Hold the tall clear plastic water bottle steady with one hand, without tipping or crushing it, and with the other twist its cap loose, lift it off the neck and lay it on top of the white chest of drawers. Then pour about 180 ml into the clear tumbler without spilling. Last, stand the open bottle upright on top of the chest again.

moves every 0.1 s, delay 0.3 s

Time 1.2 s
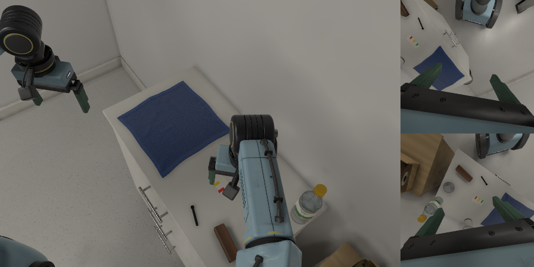C556 R524670328499600500402499518110e519609254 L420648370500600499402500518110e348606352

hold
R503503500501495498500
R507509500501488495500
R512515500502479491500
R517519501502471488500
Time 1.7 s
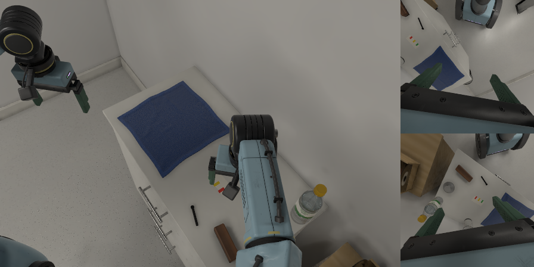C556 R524670328500600500401500515110e519610254 L420648370500600499402500518110e348606352

R519522502500465485500
R521524503497461481500e503507498
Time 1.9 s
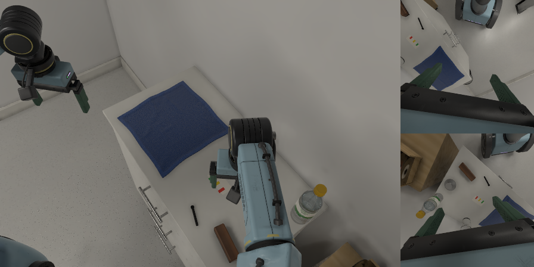C556 R526673328506600502400506501110e520612253 L420648370500600499402500518110e348606352

R522524503494460479500e501502500
R523523502491460478500
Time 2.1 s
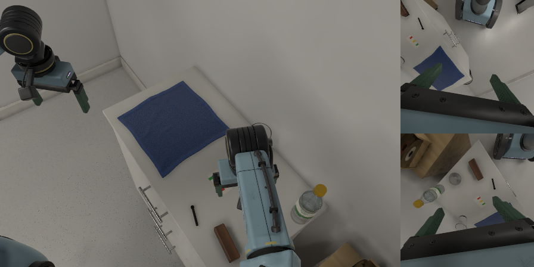C556 R529677329513599505403514482110e521614252 L420648370500600499402500518110e348606352

R523522502489461478500
R522522502486462477500
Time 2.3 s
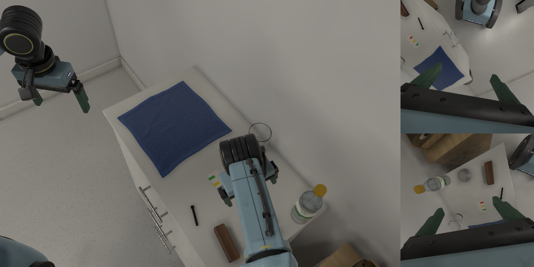C556 R535683329529595508420529448110e522616251 L420648370500600499402500518110e348606352

R521521502484463477500
R520521502483464477500
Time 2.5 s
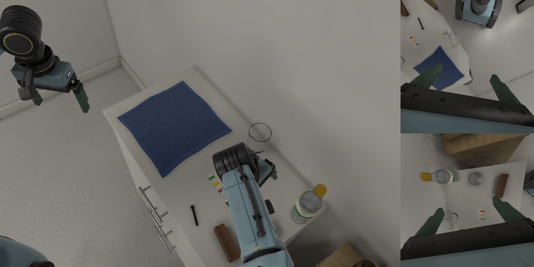C556 R540688330541590511444535425110e522616252 L420648370500600499402500518110e348606352

R520521502482465476500
R519522502481465476500
